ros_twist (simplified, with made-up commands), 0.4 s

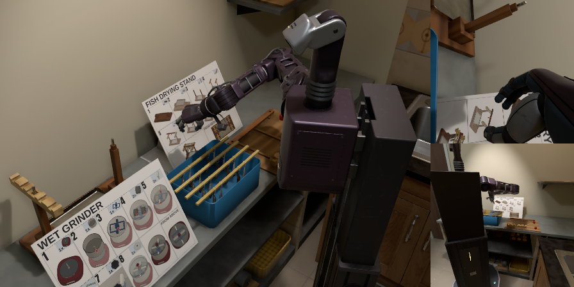R 417 -303 222, 17 -43 -89, 97 22 8, 33, tips 13 17 104, 20 63 105, 5 62 106, -8 34 55, -18 33 50. Base. Camera 167 907 1079, 11 -79 -60, -99 -14 1

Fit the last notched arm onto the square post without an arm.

twist: {linear: {x: -0.182, y: -0.136, z: -0.059}, angular: {x: 0.10, y: 0.04, z: -0.50}}
gripper: {position: 0.033}
thumb: {thumb_x: 0.000, thumb_y: 0.000, thumb_z: 0.000}
index: {index_x: 0.000, index_y: 0.000, index_z: 0.000}
middle: {middle_x: 0.000, middle_y: 0.000, middle_z: 0.000}
ring: {ring_x: 0.000, ring_y: 0.000, ring_z: 0.000}
little: {little_x: 0.000, little_y: 0.000, little_z: 0.000}
cmd_vel: {linear: {x: 0.000, y: 0.000}, angular: {z: 0.000}}
